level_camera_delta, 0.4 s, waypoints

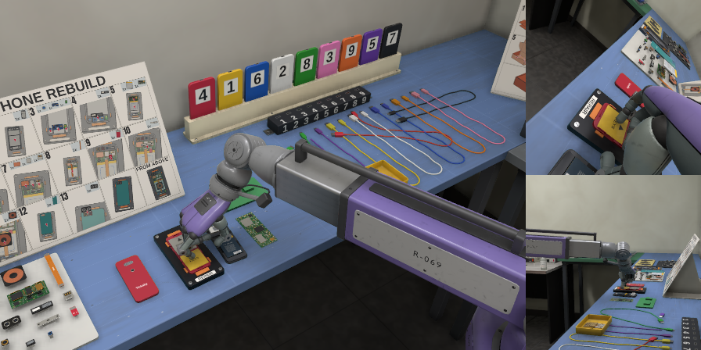R -89 828 764, 3 100 2, -83 3 -56, 24, tips 16 19 106, 15 79 109, 6 37 87, -8 32 78, -18 32 70. Base. Camera 851, 2 63 78, 100 -3 0

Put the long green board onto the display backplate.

R502496502500500500499t500500500i501498496m500499500r500500500l500500500 B500500500
